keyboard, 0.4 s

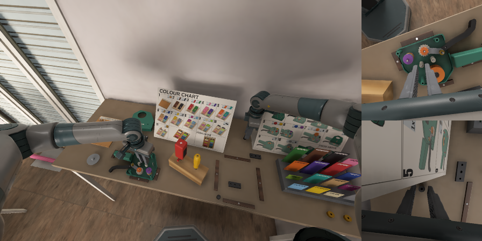R 390 718 514, 8 100 -3, -31 -1 -95, 30. L -183 701 339, 0 100 0, -92 0 39, 18. Base. Camera 763, 0 76 65, 100 0 0

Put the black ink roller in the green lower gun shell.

R> f14 L> a1 r15
